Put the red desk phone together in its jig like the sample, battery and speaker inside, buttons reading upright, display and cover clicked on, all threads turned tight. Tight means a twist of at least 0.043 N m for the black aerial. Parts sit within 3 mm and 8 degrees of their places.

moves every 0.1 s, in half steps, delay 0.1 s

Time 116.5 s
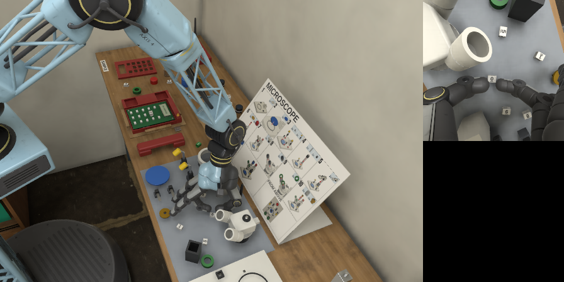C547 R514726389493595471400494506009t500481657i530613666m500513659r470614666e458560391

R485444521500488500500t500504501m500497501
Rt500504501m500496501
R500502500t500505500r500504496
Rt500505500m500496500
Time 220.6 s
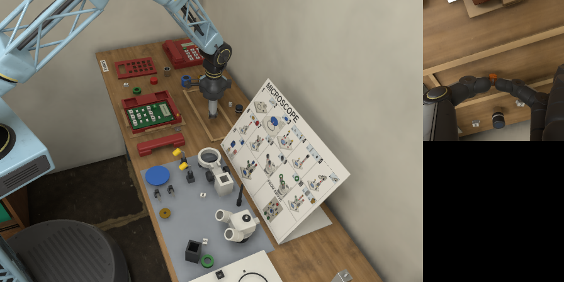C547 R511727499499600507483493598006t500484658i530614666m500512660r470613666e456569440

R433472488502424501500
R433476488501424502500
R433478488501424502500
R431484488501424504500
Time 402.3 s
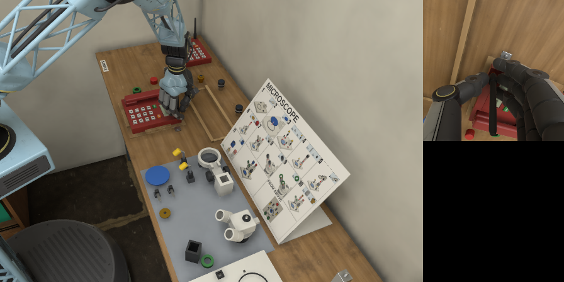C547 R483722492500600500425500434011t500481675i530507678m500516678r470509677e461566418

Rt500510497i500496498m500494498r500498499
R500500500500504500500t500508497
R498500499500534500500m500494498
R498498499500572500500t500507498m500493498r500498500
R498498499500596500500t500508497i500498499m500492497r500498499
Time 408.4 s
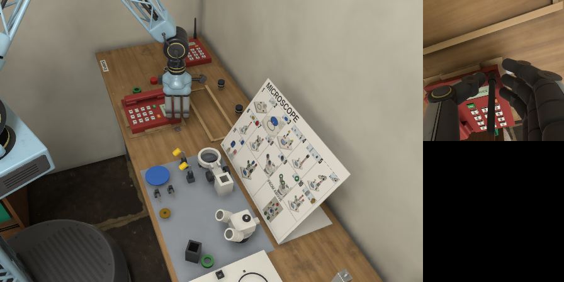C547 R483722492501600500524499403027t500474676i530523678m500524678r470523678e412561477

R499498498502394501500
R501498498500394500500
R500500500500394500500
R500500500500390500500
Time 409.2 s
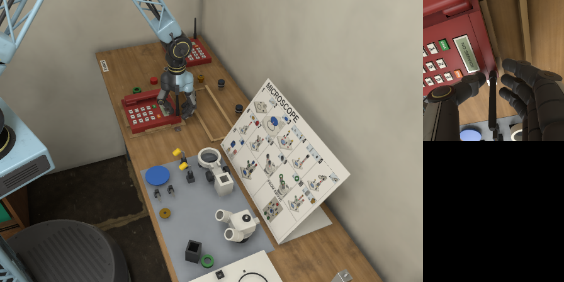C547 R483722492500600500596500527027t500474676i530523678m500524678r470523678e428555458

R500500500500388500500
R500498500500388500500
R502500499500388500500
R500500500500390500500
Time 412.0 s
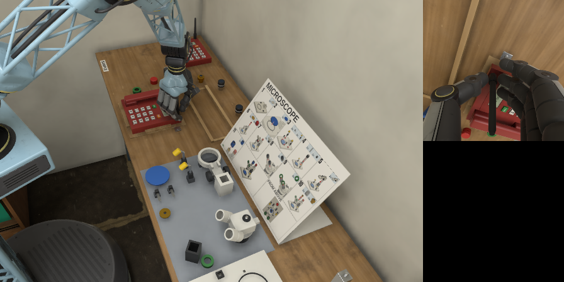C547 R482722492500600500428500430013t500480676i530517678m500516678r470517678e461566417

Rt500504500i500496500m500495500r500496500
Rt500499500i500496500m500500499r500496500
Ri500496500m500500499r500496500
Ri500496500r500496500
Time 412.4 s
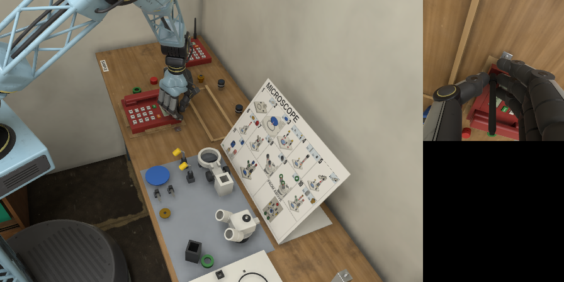C547 R482722492500600500428500430013t500480676i530513678m500516678r470512678e461566417

Ri500496500r500496500
Ri500496500r500496500
Rt500501500i500501500r500501500
Rt500508497i500498499m500496499r500498499
Rt500510496i500497498m500495498r500497498
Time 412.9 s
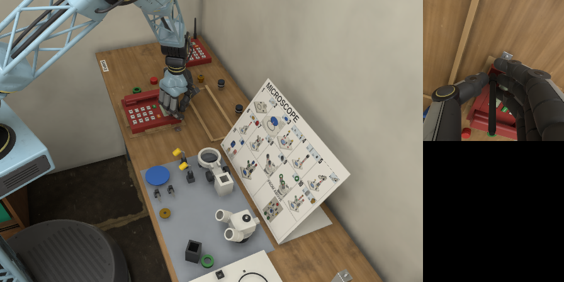C547 R482722492500600500428500430012t500481676i530509678m500516678r470509678e461566417

R500500500500512500500t500508497i500497499r500498499
R500500500500548500500m500495498r500498499
R498498499500582500500t500509497i500498499m500493498r500498499
R498498499498600499500t500511496i500497499m500492498r500497499
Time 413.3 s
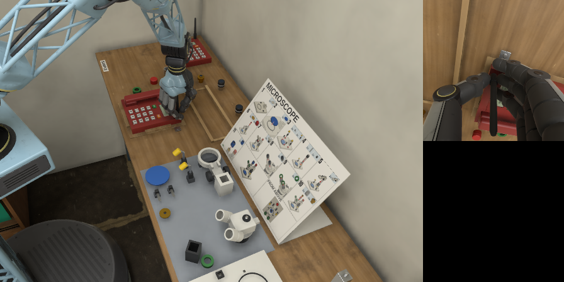C547 R482722492500600500410500456010t500483675i530507676m500516678r470506676e459564421

R500498500500606500500t500513495i500496499m500490497r500496499
R500498500500606500500t500514494i500496498m500489496r500496498
R500498500500606500500t500514494m500487495
R499498502500608500500t500514494i500497499m500485495r500497499
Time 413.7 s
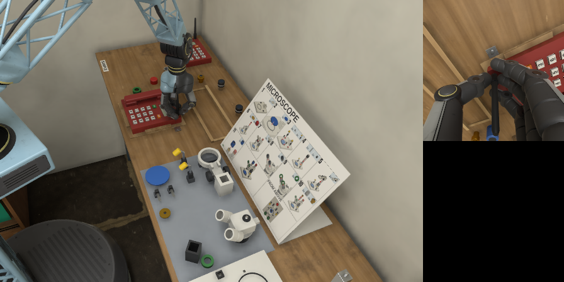C547 R482722492499600500405500531009t500485674i530502674m500517678r470502674e452559430

R501498502500610500500
R502498501500610500500
R501498502498610499500i500499500m500484494r500498500
R504498501498610499500i500499500m500483494
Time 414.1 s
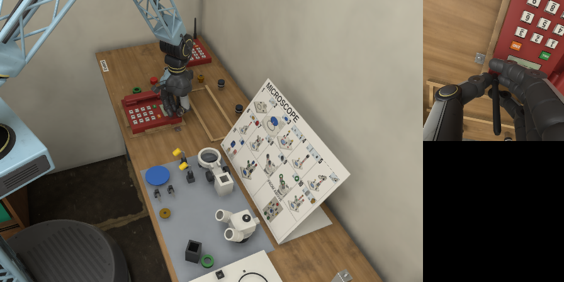C547 R482722492499600500456499590008t500486674i530500674m500518679r470500674e444556438

R504498501499612498500
R506498500501612498500
R506498500500612500500
R507498498498612499500
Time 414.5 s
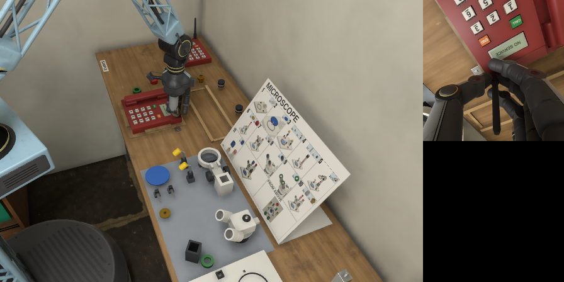C547 R481722492499600501535500594008t500486675i530500674m500517679r470499674e437555447

R507498498498610499500
R507498498498610499500
R507498496500612500500
R508500494498612499500
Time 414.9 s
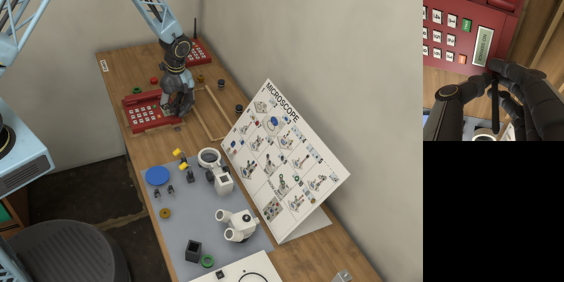C547 R482722493500600501592500539008t500485675i530500674m500517679r470499674e429555456

R506500493498612499500
R505500491498612501500
R503500490499612502500
R501500490499610502500
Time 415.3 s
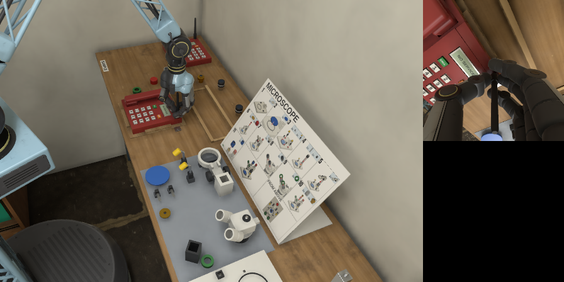C547 R482722493500600501592500460008t500485675i530500674m500516679r470499674e422556465

R501500490498610501500
R500500492498610501500e453520553
R498500493498608501500e454520551
R498500493498604501500
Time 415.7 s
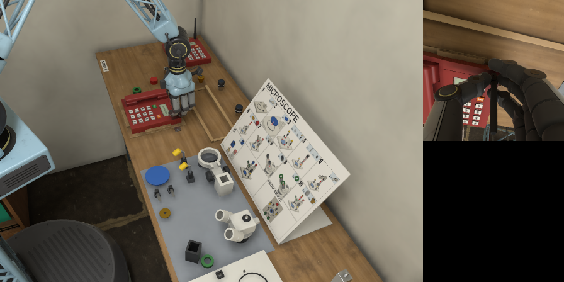C547 R483722493500600501535500406009t500484675i530500674m500516679r470499674e413560475

R498500493498602501500
R495500494499602502500
R495500496500602500500t500515494i500499500m500484494
R495502496499600502500
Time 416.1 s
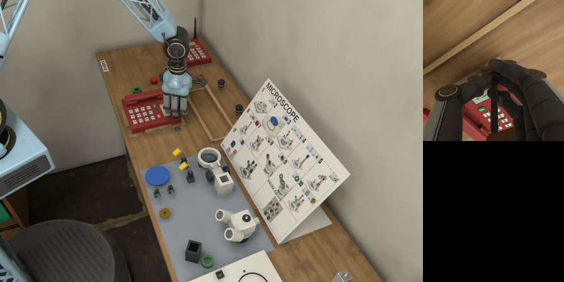C547 R483722492501600500462501407008t500485675i530500674m500516679r470499674e406565483

R494502498499598502500m500483493
R496502499499590502500r500499500
R496500501499556502500
R496500501499522502500
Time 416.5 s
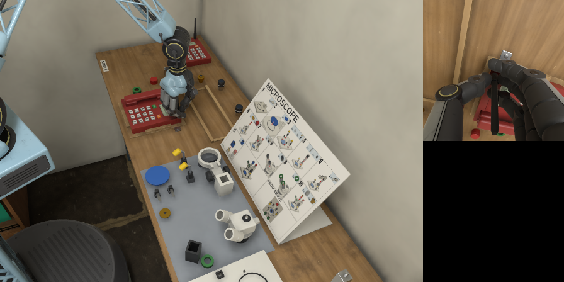C547 R483722492501600500416500445008t500485675i530499674m500517679r470499674e401570490

hold
hold
R500500500500500500500
hold
Ri500499500m500481493
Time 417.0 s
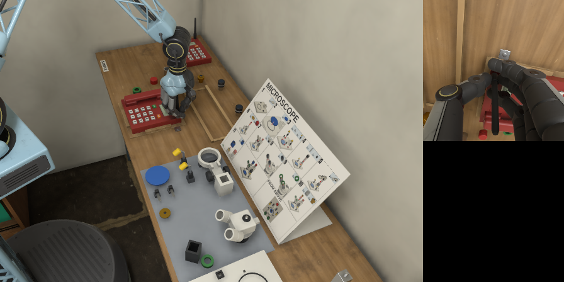C547 R483722492500600500415500448008t500486675i530499674m500517679r470498674e400570490

hold
Rt500512495m500483494
Rt500505498m500493498
Rt500499500i500501500m500500499
Ri500502500m500501500r500501500
Rt500499500r500502500
Ri500502500m500501500
Rt500498499i500503500m500502499r500503500
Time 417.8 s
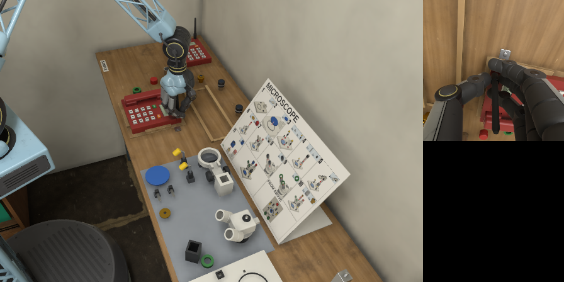C547 R483722492500600500415500447013t500484676i530500674m500519679r470500674e400570490

Rt500494499i500509501m500505499r500509501
Rt500488500i500518503m500507499r500518503
Ri500519503r500520503
Rt500494501i500515503m500502500r500515503
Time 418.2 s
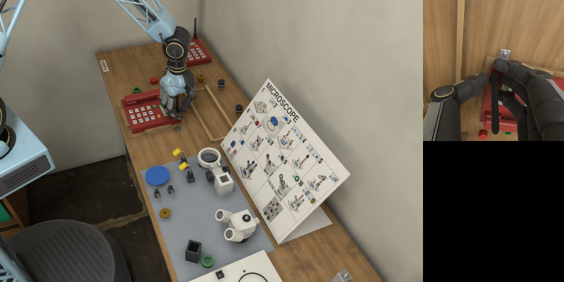C547 R483722492500600500415500447027t500475675i530515677m500525678r470514676e400570490

Rt500499501m500499500r500509502
R500500500500498500500t500501500i500504501m500498500r500504501
R498500499500468500500m500498500
R496500499500434500500t500501500
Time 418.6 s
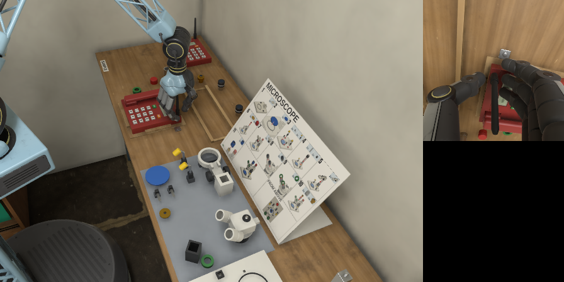C547 R483722492500600500420500440028t500474676i530522678m500524678r470523678e401569489

R496500499500414500500i500501500
R498500499501406498500
R499500502501400498500
R500498500500398500500
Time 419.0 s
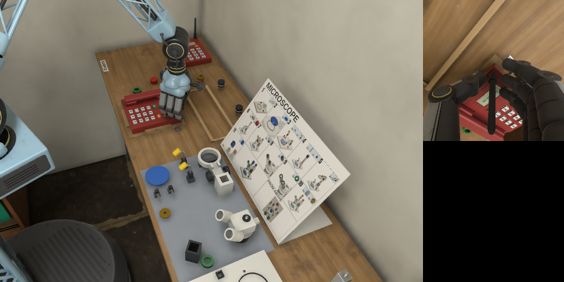C547 R482722492501600500474500403027t500474676i530523678m500524678r470523678e407564482

R500498500500396500500
R500498500500396500500
R501498498500394500500
R501500498502392501500
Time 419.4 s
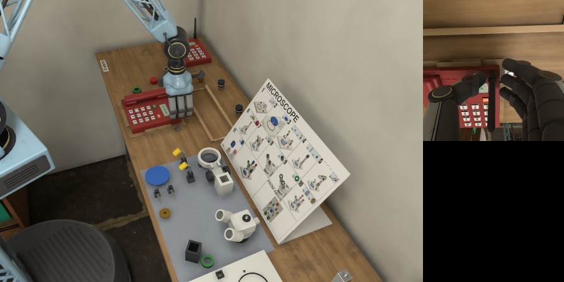C547 R482722492500600500549499413026t500474676i530523678m500524678r470523678e415559473

R500500500502392501500
R500500500500392500500
R500498500500390500500
R500498500502390501500
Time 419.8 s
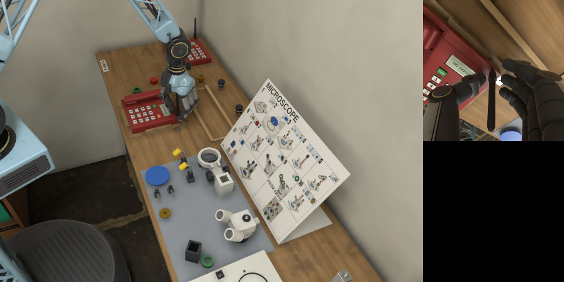C547 R482722492500600500597500474026t500474676i530523678m500524678r470523678e423556464

R501498498502390501500
R501500498500390500500
R500500500500390500500
R500500500500390500500
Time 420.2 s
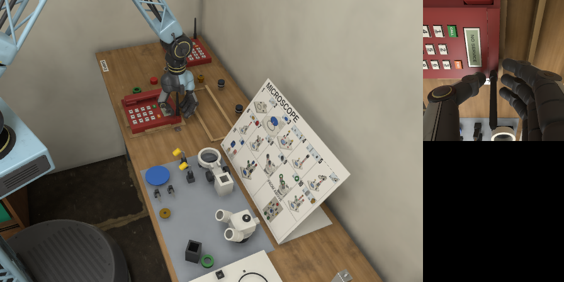C547 R482722492500600500586500552026t500474676i530523678m500524678r470523678e430555455

R500498500502390501500
R500500500502392501500
R501500498500392500500
R501500498500390500500
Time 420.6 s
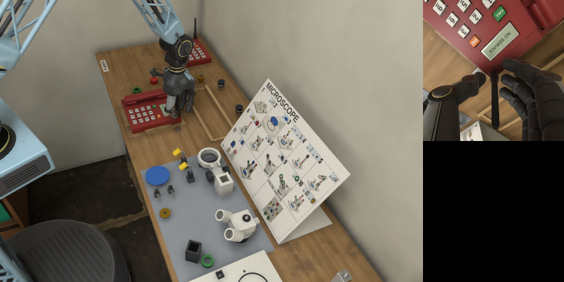C547 R482722492500600500522500597026t500474676i530523678m500524678r470523678e438555446

R500500500500390500500
R501500498500390500500
R500500500500390500500
R500500500500390500500
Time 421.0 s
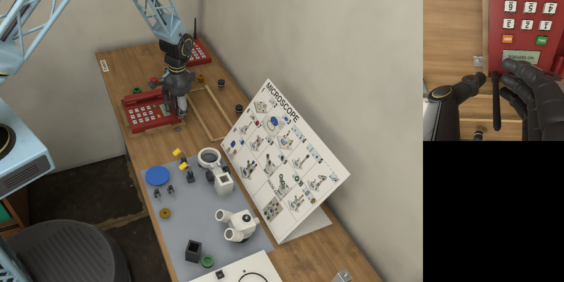C547 R482722492500600500445500583026t500474676i530523678m500524678r470523678e445557437

R500500500500392500500
R500500500499392502500
R500500500499394502500
R501502498500396500500
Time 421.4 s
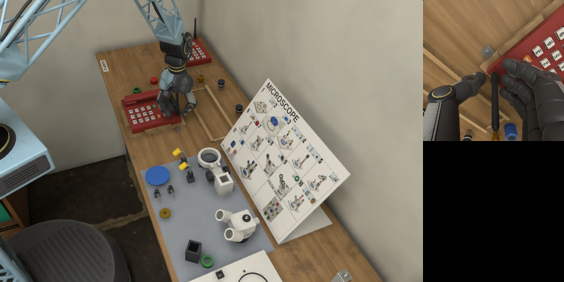C547 R482722492500600499402500519026t500474676i530523678m500524678r470523678e453560428

R500500500500396500500
R498500499500396500500
R500500500500398500500
R500500500502422501500
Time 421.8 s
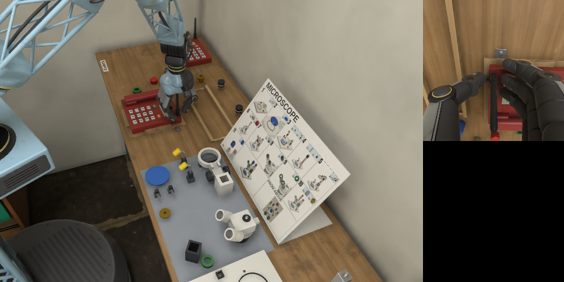C547 R482722492501600499415500447026t500474676i530523678m500524678r470523678e459565420

R500500500500462500500
R500500500500490500500
hold
hold
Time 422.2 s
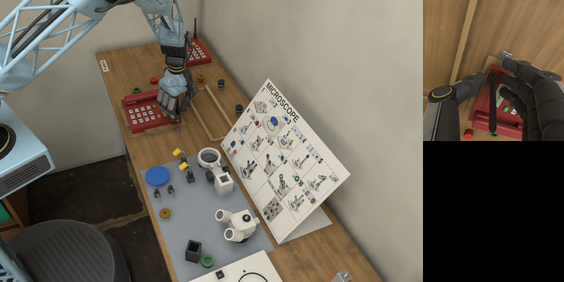C547 R482722492500600500426500433026t500474676i530523678m500524678r470523678e461566418

Rt500504500i500496500m500496500r500496500
R500500500t500505500i500495500m500495500r500495500
Rt500505500i500495500m500495500r500495500
Rt500505500i500495500m500495500r500495500
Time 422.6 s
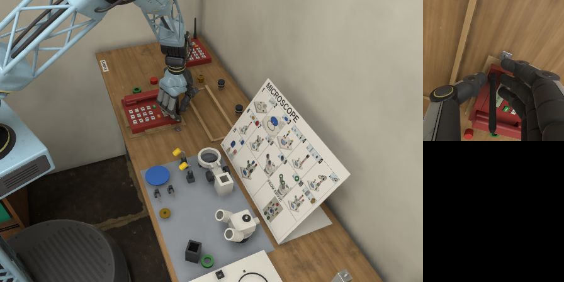C547 R482722492500600500426500433018t500478676i530519678m500520678r470519678e461566418

Rt500505500i500495500m500495500r500495500
Rt500505500i500495500m500495500r500495500
Rt500501500i500495500m500495500r500495500
Rt500499500i500495500m500499500r500495500
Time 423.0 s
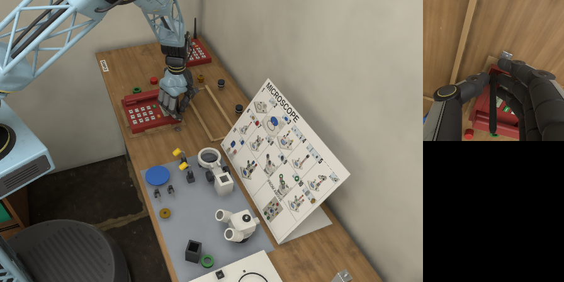C547 R483722492500600500426500433011t500481676i530514678m500516679r470514678e461566417

Ri500495500r500495500
Ri500495500r500495500
Rt500505498i500499499m500496498r500499499
Rt500510497i500498498m500494498r500498498
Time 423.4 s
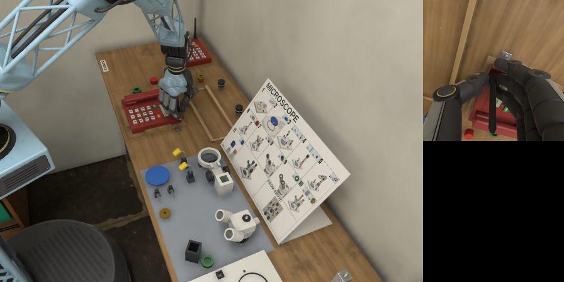C547 R482722492500600500426500433011t500481676i530509678m500515678r470508678e461566417

Rt500510496i500498498m500493498r500498498
hold
R498500499500522500500t500508497m500492498
R498500499500562500500t500509496m500492497
R498500499500592500500t500512495i500497499m500490496r500497499
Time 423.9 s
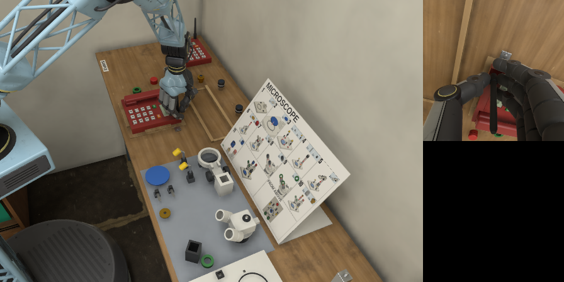C547 R482722492500600500414500449009t500483675i530507676m500515679r470507676e459565420

R500498500500602500500t500514495i500496499m500489496r500496499
R500498500500602500500t500516493i500495498m500487495r500495498
R500498500500604500500t500516493m500486495
R499498502500606500500t500516493i500497499m500484494r500497499
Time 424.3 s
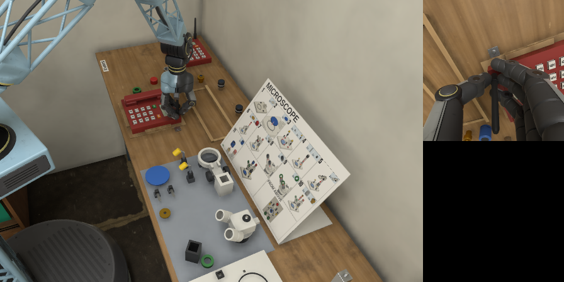C547 R482722492499600500402499521008t500485675i530503675m500517679r470502675e453560428

R501498502501608498500
R501498502501608498500
R501498502500606500500i500499500m500482494
R504498501498606499500
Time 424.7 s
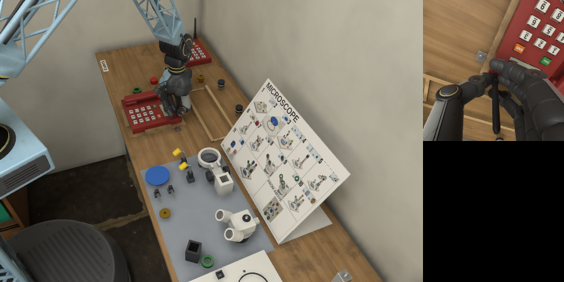C547 R482722492499600500446499584008t500486675i530501674m500517679r470501674e445557437

R504498501498606499500
R504498501500608500500
R506498500500608500500
R506498500498608499500
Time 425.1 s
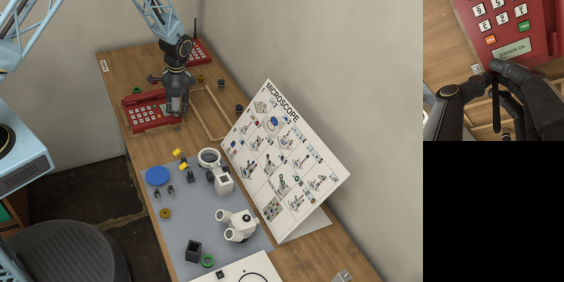C547 R481722492499600501521500598008t500486675i530501674m500517679r470501674e438555445

R506498500498606499500
R507498498498606499500
R507500496498608499500
R507500496498608499500
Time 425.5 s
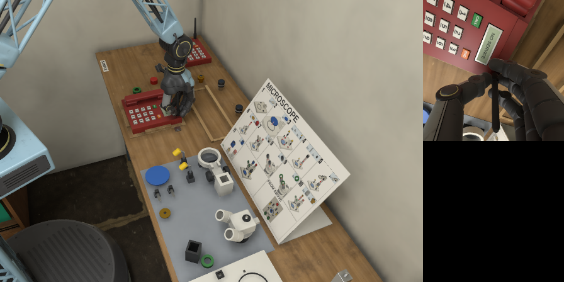C547 R481722493499600501583500555008t500486675i530501674m500517679r470501674e431555454

R506498493498608499500
R506500493498608499500
R504500493498606499500
R503500490498606501500
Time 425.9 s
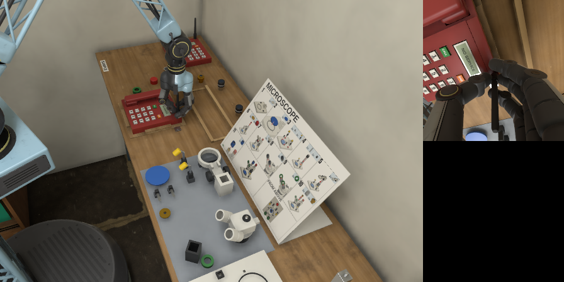C547 R482722493500600501598500480008t500485675i530501674m500517679r470501674e424556463

R503500490499608502500
R502500492499592502500
R500500492498550499500
R500500492498516499500
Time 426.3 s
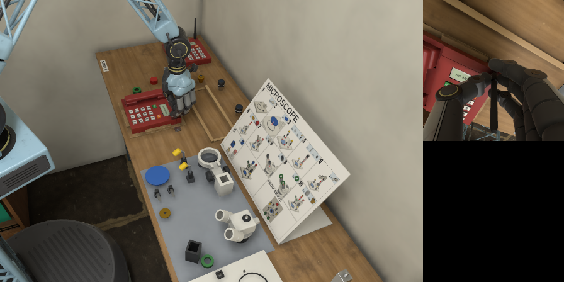C547 R483722493501600501569500428008t500485676i530501674m500516679r470501674e418558470

hold
hold
R498500491499510502500
R498500493499522502500
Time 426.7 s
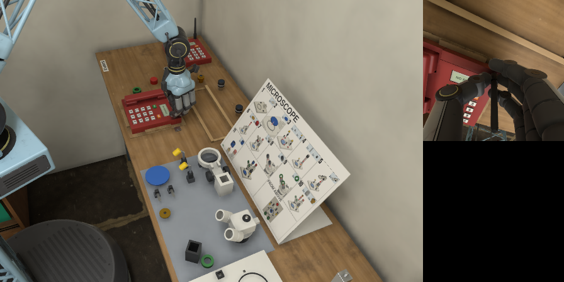C547 R483722493501600501566500425008t500485676i530501674m500516679r470501674e417558470

R498500493499526502500
R498500493499526502500
R498500493499528502500t500516493i500499500m500482493r500499500
R498500493499528502500
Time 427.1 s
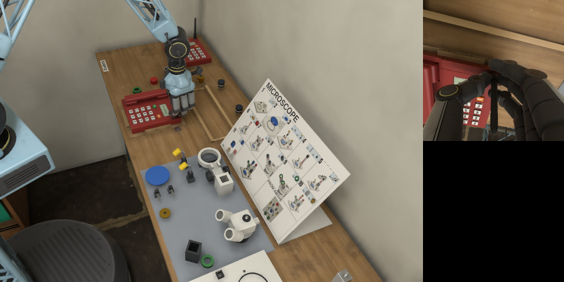C547 R483722493501600501549500413008t500485676i530500674m500516679r470501674e415559473

R498500493499528502500
R498500493499528502500
R495500494499528502500
R495500494498528499500
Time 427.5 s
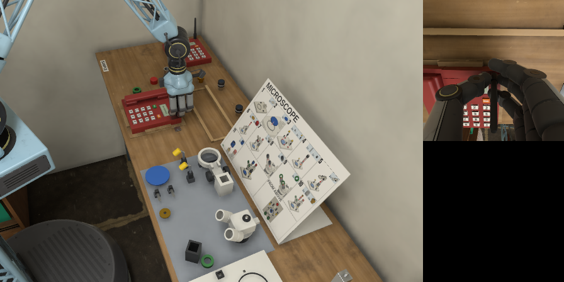C547 R483722493500600501529500404008t500485676i530500674m500516679r470500674e413560475

R495500494498528499500
R495500494499526502500
R495500494499526502500
R495500494499528502500
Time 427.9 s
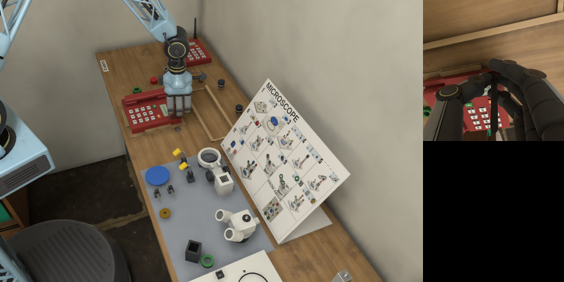C547 R483722492501600500509500400008t500485676i530500674m500516679r470500674e411561478

R495500496499528502500
R495500496499528502500
R495500496499528502500
R495502496499528502500
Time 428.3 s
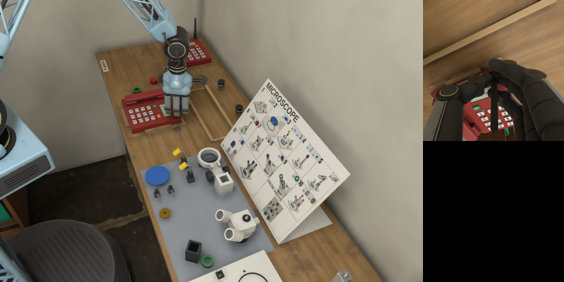C547 R483722492501600500488500401008t500485676i530500674m500516679r470500674e409563480

R495502496499528502500e487508515
R494500498500528500500m500481492r500499500
R494500498500528500500
R494500498499526502500
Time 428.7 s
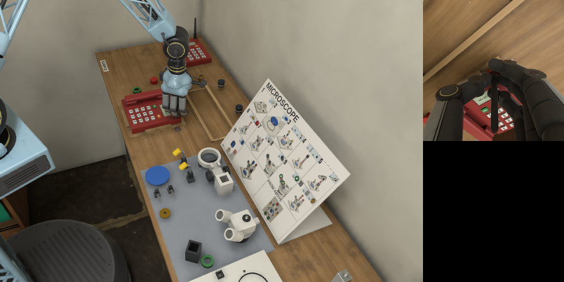C547 R483722492501600500467500406008t500485676i530500674m500516679r470499674e406564483

R494502498499520502500
R500500500500498500500
hold
hold
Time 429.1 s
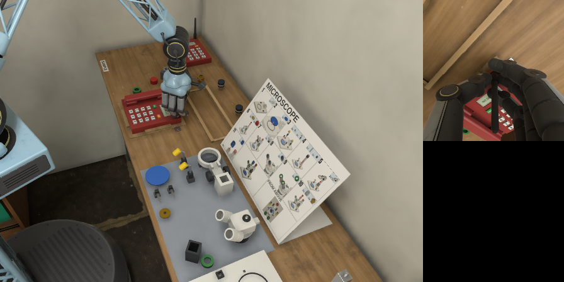C547 R483722492501600500463500407008t500485676i530500674m500516679r470499674e406565484

hold
hold
R498498499500512500500
R498498499500524500500
R498498499502528501500
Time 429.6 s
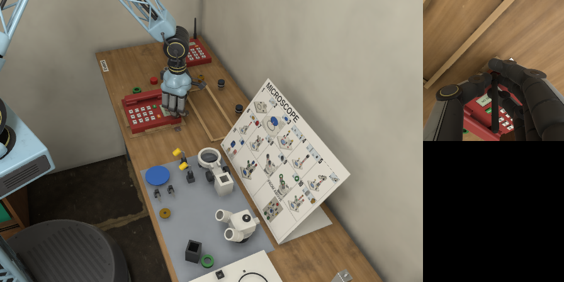C547 R483722492501600499458500409008t500485675i530500674m500516679r470499674e405565485

R498500501502528501500
R496500501500530500500
R496500501500528500500
R496500501500518500500t500514494m500479491
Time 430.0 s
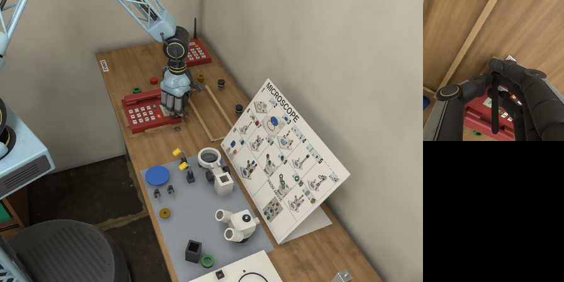C547 R484722492502600499440501420007t500486675i530500674m500516679r470499674e403567487

hold
hold
R500500500
hold
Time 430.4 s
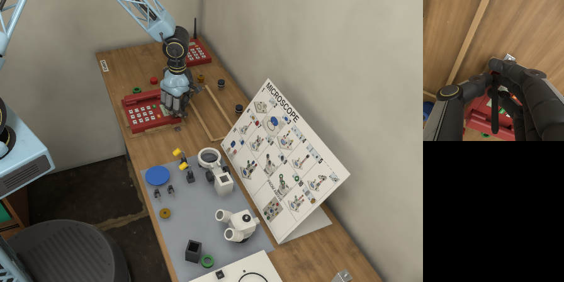C547 R484722492502600499436501423007t500486675i530500674m500516679r470499674e403567487

hold
hold
R500500500
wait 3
R500500500
hold
hold
Ri500499500m500478491
